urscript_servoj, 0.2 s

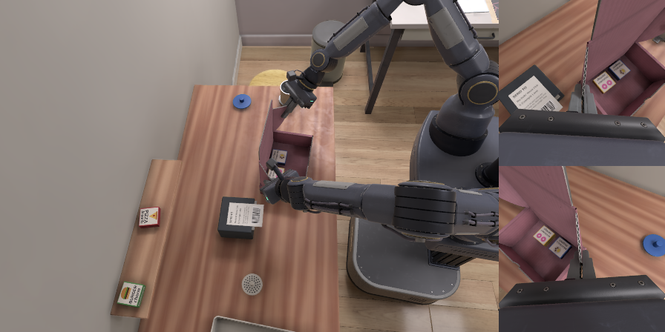R joints 8 44 5 94 32 15 98, 617 -146 950, 50 43 -76, 66 -75 1, 2. L joints 8 45 8 93 22 14 107, 621 127 951, 49 -43 -76, -68 -73 -2, 2. Torso joints 571. Base. Camera 505 579 1904, 17 -46 -87, -97 -21 -8
servoj([0.1441, 0.7727, 0.0823, 1.6358, 0.5517, 0.2598, 1.7119]) # right
rq_move(250) # right
servoj([0.1384, 0.7932, 0.1316, 1.6188, 0.3864, 0.2407, 1.8699]) # left
rq_move(250) # left
set_torso([0.571])
set_base([0.000, 0.000, 0.0000])

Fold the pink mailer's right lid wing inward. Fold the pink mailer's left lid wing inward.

servoj([0.1323, 0.7569, 0.1214, 1.7355, 0.6286, 0.0532, 1.7562]) # right
rq_move(255) # right
servoj([0.0782, 0.7740, 0.1019, 1.7136, 0.4545, 0.0618, 1.9501]) # left
rq_move(255) # left
set_base([0.000, 0.000, -0.0001])
